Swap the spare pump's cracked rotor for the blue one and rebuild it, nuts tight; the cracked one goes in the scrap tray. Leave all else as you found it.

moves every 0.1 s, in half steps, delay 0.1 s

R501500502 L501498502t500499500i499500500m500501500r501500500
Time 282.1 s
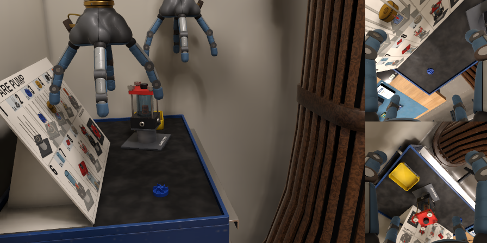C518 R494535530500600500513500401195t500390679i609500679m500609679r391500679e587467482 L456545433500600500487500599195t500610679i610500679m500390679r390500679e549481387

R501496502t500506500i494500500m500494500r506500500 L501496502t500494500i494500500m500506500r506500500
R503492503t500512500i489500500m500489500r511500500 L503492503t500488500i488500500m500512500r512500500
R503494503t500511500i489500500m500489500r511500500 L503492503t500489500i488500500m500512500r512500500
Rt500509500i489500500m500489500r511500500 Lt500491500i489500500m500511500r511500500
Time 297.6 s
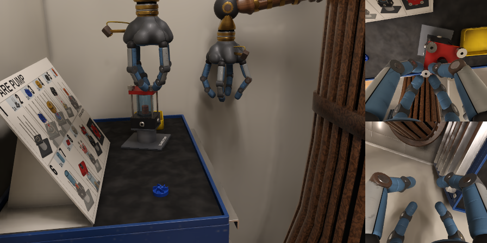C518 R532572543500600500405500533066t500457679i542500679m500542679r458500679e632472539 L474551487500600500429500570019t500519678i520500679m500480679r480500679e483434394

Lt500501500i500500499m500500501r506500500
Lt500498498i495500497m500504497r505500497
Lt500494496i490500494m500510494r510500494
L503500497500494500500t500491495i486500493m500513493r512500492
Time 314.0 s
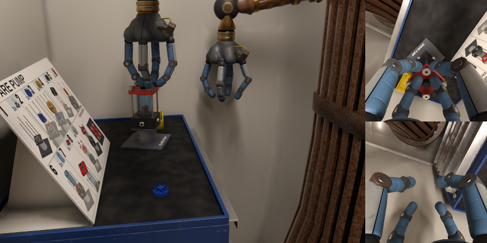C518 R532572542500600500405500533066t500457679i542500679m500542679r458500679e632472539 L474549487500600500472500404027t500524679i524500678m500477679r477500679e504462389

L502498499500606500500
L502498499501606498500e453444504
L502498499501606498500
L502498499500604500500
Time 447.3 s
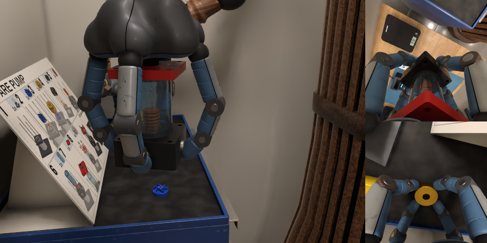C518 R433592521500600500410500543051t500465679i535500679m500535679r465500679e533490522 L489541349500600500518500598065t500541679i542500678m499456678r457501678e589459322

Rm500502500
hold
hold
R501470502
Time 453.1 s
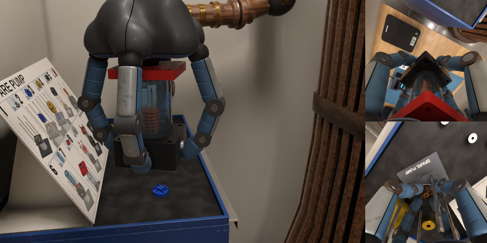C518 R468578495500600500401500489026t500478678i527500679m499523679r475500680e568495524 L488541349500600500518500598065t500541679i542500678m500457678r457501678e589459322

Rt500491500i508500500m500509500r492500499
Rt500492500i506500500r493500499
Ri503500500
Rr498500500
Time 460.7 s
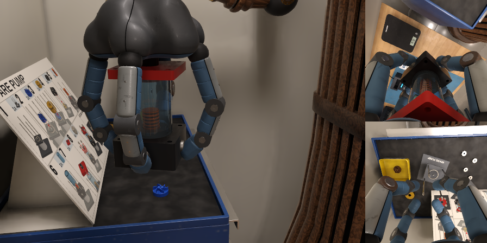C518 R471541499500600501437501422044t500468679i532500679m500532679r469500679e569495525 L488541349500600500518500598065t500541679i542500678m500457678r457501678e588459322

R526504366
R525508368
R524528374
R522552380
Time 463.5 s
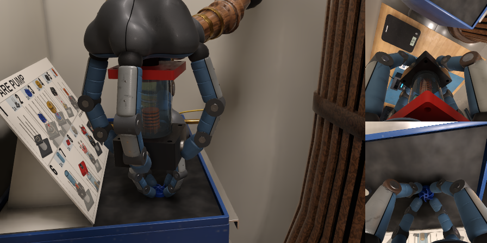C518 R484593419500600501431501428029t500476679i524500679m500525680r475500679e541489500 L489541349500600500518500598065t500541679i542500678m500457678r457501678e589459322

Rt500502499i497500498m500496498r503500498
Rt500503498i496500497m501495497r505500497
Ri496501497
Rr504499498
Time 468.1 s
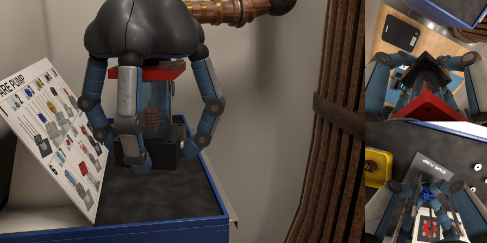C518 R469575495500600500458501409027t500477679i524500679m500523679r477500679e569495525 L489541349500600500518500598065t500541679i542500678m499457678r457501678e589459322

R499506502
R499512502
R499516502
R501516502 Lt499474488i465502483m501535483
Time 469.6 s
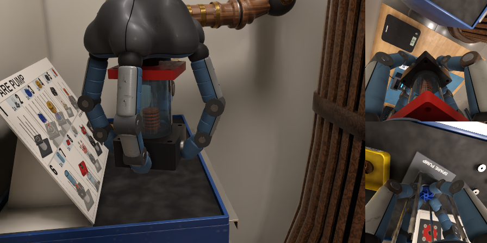C518 R469578495500600500458500409027t500477679i523500679m500523679r476500679e568495525 L488541349500600500518500598065t500541679i542500678m500457678r457501678e588459322

Rt500499500m500501500r499500500
Rt500498500i502501500m500502500r499500500
Rt500497500i502501500m500503500r498500500
Rt500497500i503500500m500503500r497500500
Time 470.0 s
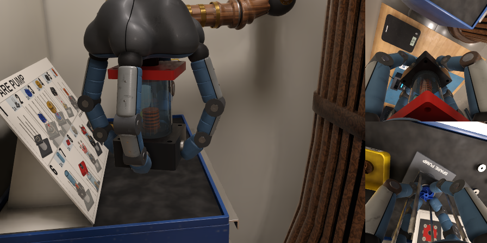C518 R469578495500600500458500409031t500474679i525500679m500525680r475500679e568495525 L488541349500600500518500598065t500541679i542500678m500457678r457501678e588459322

Rt500494500i507500500m500507500r493500500
R501500502i506500500r494500500
Ri504500500m500504499
hold
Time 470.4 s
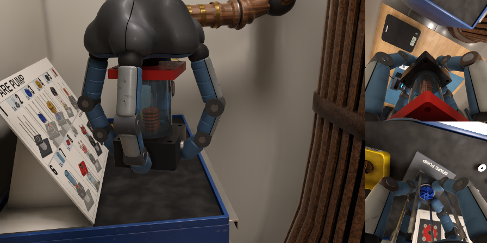C518 R468579495500600500458500409043t500469679i531500679m500531679r469500679e568495525 L488541349500600500518500598065t500541679i542500678m500457678r457501678e589459322

R501484502
R501458502
R501430502
R503410503
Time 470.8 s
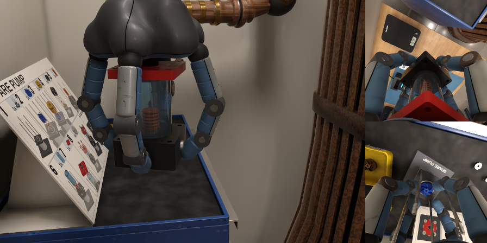C518 R468572495500600500458500409043t500468679i532500679m500532679r468500679e568495525 L488541349500600500518500598065t500541679i542500678m500457678r457501678e589459322

R503396503
R501392502
R493404517t500495500i505500500m500505500r495500500
R480422544t500489500i511500500m500511500r489500500
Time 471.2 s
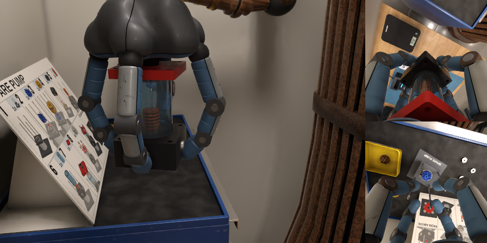C518 R468550495499600500458500409044t500468679i532500679m500532679r468500679e568495525 L489541349500600500518500598065t500541679i542500678m500457678r457501678e589459322

R463452575
R446486601
R431526602
R425562579
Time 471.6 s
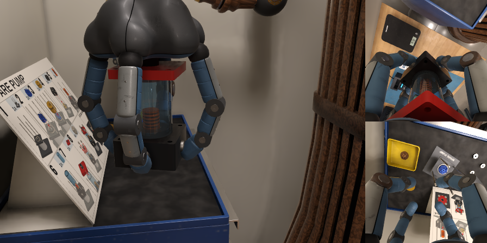C518 R458543513500600500458500409065t500458679i542500679m500542679r458500679e561495524 L489541349500600500518500598065t500541679i542500678m500457678r457501678e588459322

R423590548
R425606517
R433608503
R442600499 Lt499474489i465503483r535501483
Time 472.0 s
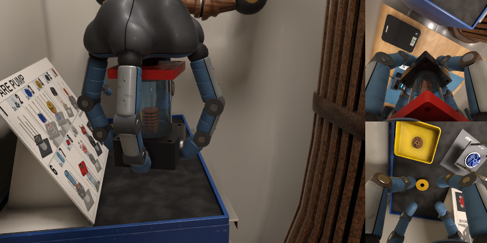C518 R441563521502600500458500409065t500457679i542500679m500542679r457500679e547493523 L488541349500600500518500598065t500541679i542500678m500457678r457501678e589459322

R458584501
R477566502e466490489
R491554502
R498546499
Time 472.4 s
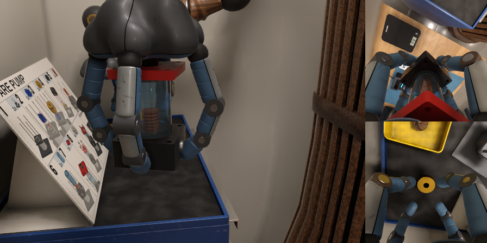C518 R433580521501600500458501409065t500457679i542500679m500542679r457500679e536491521 L488541349500600500518500598065t500541679i542501678m500457678r457501678e589459322

R504534501
hold
hold
R501498502
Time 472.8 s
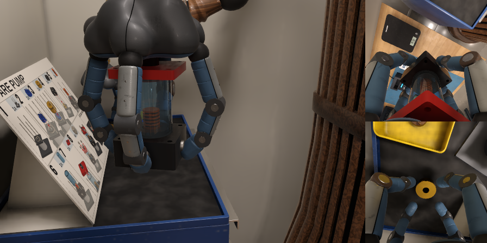C518 R433586521500600500458500409065t500457679i542500679m500542679r457500679e534490520 L489541349500600500518500598065t500541679i542501678m500457678r457501678e589459322

hold
R503508503
R503522503
R503528505
R503526503
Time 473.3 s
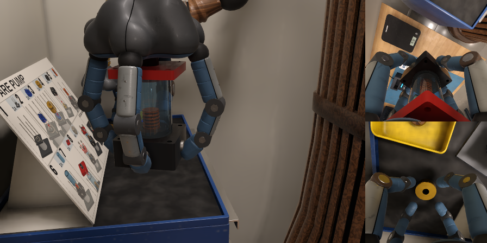C518 R433589521500600500458501409065t500457679i542500679m500542679r457500679e533490520 L489541349500600500518500598065t500541679i542501678m500457678r457501678e589459322

R501518502t500506500i495500500m500496500r505500500
hold
Rt500506500i495500500m500496500r505500500
Rt500506500i495500500m500496500r505500500
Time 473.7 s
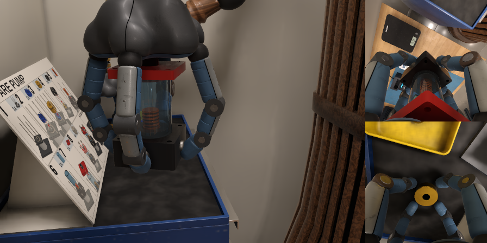C518 R433593521500600500458500409059t500462679i539500679m500540679r460500679e532490520 L488541349500600500518500598065t500541679i542501678m500457678r457501678e589459322

Rt500506500i495500500m500496500r505500500
Rt500506500i495500500m500496500r505500500
Rt500506500i495500500m500495500r505500500
Rt500506500i495500500m500495500r505500500
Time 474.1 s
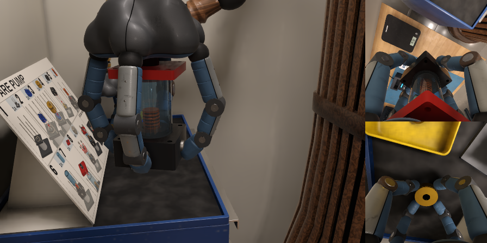C518 R433593521500600500458500409048t500468679i534500679m500536679r466500679e532490520 L489541349500600500518500598065t500541679i542501678m500457678r457501678e589459322

Rt500501499i498500500m500501500r501500500
Rt500505497i493500497m500493497r507500497
Rt500510494i486500493m500486493r514500493
Rt500514494i482500491m500481492r519500491
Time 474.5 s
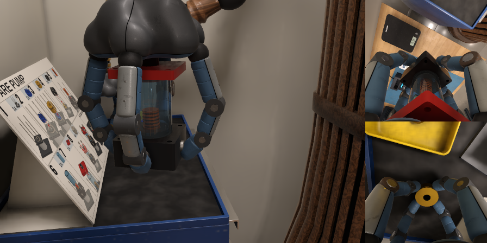C518 R433593521500600500458500409044t500471679i532500679m500535679r468500679e532490520 L488541349500600500518500598065t500541679i542501678m500457678r457501678e589459322

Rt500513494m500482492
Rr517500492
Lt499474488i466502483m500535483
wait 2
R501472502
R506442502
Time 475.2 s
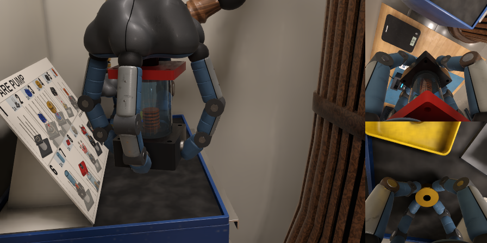C518 R433592521500600500458501409042t500472679i531500679m500534678r469501678e532490520 L488541349500600500518500598065t500541679i542501678m500457678r457501678e589459322

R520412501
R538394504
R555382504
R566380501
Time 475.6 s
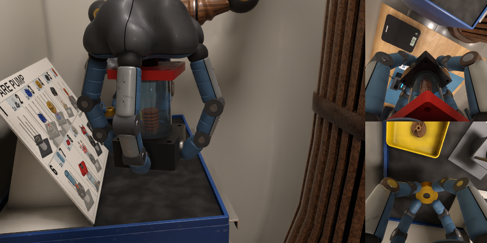C518 R438572521499600501458500409026t500479675i522500675m500525675r478500674e541492521 L488541349500600500518500598065t500541679i542501678m500457678r457501678e589459322

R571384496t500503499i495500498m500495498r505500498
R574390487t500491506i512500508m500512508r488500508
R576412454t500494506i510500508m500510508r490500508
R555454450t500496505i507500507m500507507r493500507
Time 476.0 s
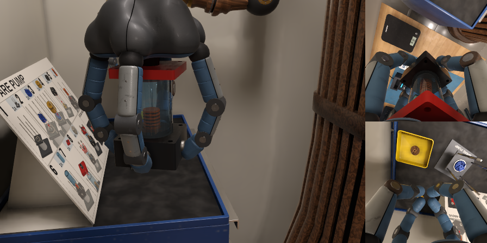C518 R454547518498600501458500409022t500480676i519500675m500522675r480500675e556494524 L489541349500600500518500598065t500541679i542501678m500457678r457501678e589459322

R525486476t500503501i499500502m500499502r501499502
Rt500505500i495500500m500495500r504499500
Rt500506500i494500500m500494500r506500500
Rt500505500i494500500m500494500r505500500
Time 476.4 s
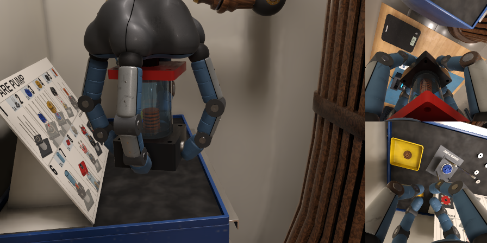C518 R458543513500600501458501409023t500481679i521500679m500524679r478500679e560495524 L488541349500600500518500598065t500541679i542501678m500457678r457501678e588459322

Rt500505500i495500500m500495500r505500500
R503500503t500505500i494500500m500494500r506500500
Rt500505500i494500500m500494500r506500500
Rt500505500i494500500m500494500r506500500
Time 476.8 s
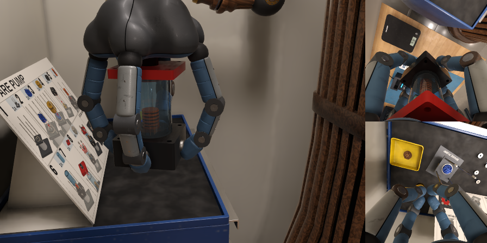C518 R459543513500600500458500409009t500488679i514500680m500517680r485500680e560495524 L489541349500600500518500598065t500541679i542501678m500457678r457501678e589459322

R501498502t500506499i493500499m500494499r506500499
R499498504500510500500t500496499i502500499m500500499r499500499
R488502507500544500500t500488500i508499498m500507499r493500499
R475504508498580501500t500486499i514499498m500513499r487500499
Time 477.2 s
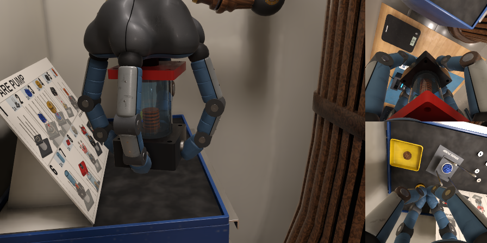C518 R458543513500600501451501413006t500488679i513500680m500514679r486500680e560495524 L488541349500600500518500598065t500541679i542501678m500457678r457501678e589459322

R471504509498594501500t500485500i515500500m500514500r486500500
R471504509500596500500
R471504509500598500500t500495500
R473504509500598500500i502500500
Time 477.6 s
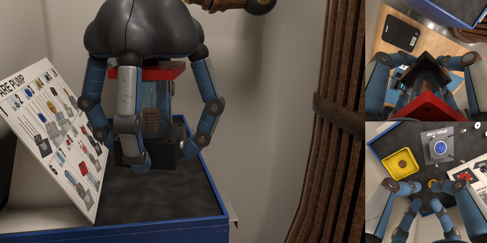C518 R451545514500600500406500466036t500472679i528500679m500527678r473500679e554494523 L488541349500600500518500598065t500541679i542501678m500457678r457501678e589459322

R473504509500596500500
R471504509499596502500
R471504509499598502500
R473504509500598500500
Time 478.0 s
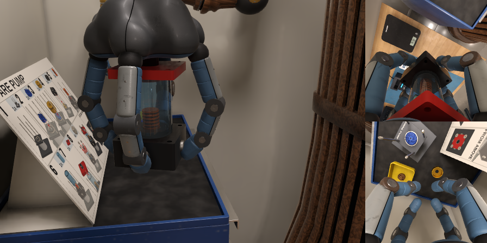C518 R444546516500600500408500539037t500471679i529500679m500528679r472500679e548493522 L488541349500600500518500598065t500541679i542501678m500457678r457501678e589459322

R471504509500596500500
R471508509499596502500
R471510507499598502500
R473518507499596502500
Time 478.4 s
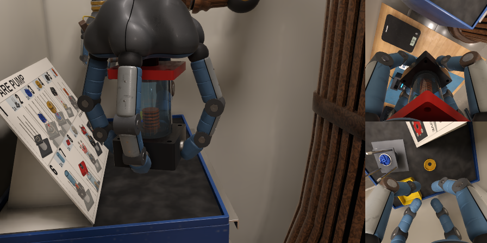C518 R437548517500600500458500591037t500471679i529500679m500528679r472500679e541492520 L488541349500600500518500598065t500541679i542501678m500457678r457501678e589459322

R473528507500596500500
R474544505500594500500
R475568500499586502500
R482588497499572502500
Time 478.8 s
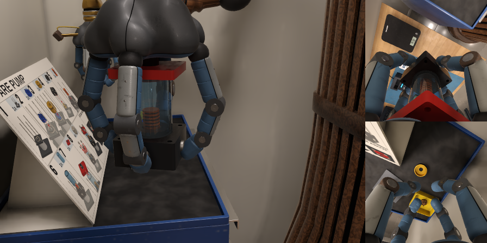C518 R431556517501600500529500596037t500471679i529500679m500528679r472500679e535490519 L489541349500600500518500598065t500541679i542501678m500457678r457501678e589459322

R488588497501552502500
R494580498501532502500
R500572500499514502500
R502564501
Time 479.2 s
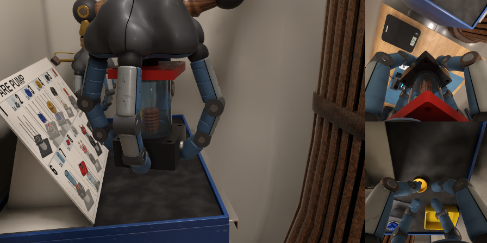C518 R428575517501600500560499580037t500471679i529500679m500528679r472500679e531489517 L488541349500600500518500598065t500541679i542501678m500457678r457501678e589459322

R501556502
R503546503
R503524503
hold
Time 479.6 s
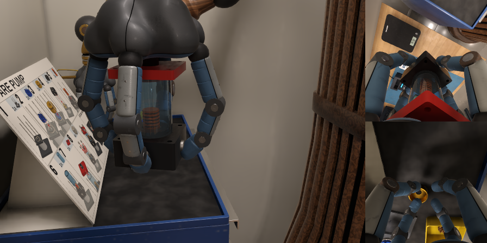C518 R428587516501600500560500580037t500471679i529500679m500528679r472500679e528488517 L488541349500600500518500598065t500541679i542501678m500457678r457501678e589459322

R503498503499500502500
hold
R501502502
R499514504
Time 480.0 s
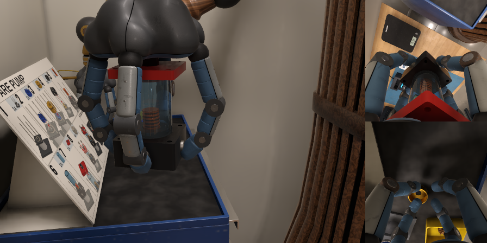C518 R428587516500600500560500580037t500471679i529500679m500528679r472500679e529488517 L489541349500600500518500598065t500541679i542501678m500457678r457501678e589459322

R497524503
R499526504
R501518502t500504500i496500500m500496500r504500500 Lt499473487i466501483m499534483r535502483
R503508503t500505500i495500500m500495500r505500500
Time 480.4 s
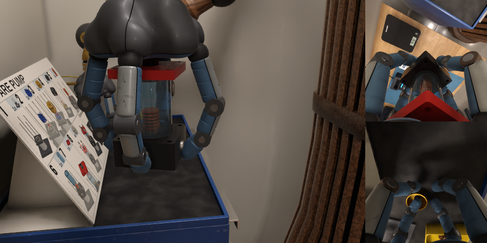C518 R427592517500600500560500580037t500471679i529500679m500528679r472500679e526487517 L488541349500600500518500598065t500541679i542500678m500457678r457501678e589459322

Rt500505500r505500500
Rt500505500i495500500m500495500r506500500 Lt499474488
Rt500505500i495500500m500495500r506500500
Rt500505500i495500500m500495500r506500500
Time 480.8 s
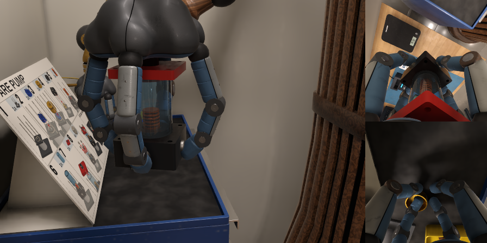C518 R427592517500600500560500580025t500478679i523500679m500523679r478500679e526487517 L489541349500600500518500598065t500541679i542500678m499457678r457501678e589459322

Rt500505500i495500500m500495500r506500500
Rt500505500i495500500m500495500r506500500
R501500502t500505500i494500500m500495500r506500500
Rt500501500i494500500m500494500
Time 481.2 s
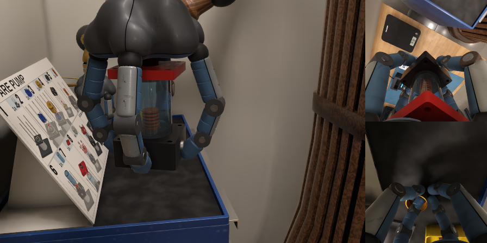C518 R427592517500600500560500580014t500483679i518500679m500517679r484501680e526487517 L488541349500600500518500598065t500541679i542500678m499457678r457501678e589459322

Ri494500499m500499499r501499499
Ri494500499
Ri494500500
Ri495500500
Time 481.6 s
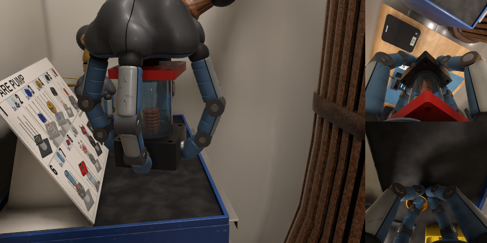C518 R427592517500600500560500580013t500483680i511500679m501516679r485500680e526487517 L489541349500600500518500598065t500541679i542500678m499457678r457501678e589459322

Rt500502499i499500499m499499499r503500499
Rt500505497i495500496m500494497r507500496
Rt500507497i494500495m500492496r509500495
Rt500506497
Rt500504498i497500498m499495497r506499497
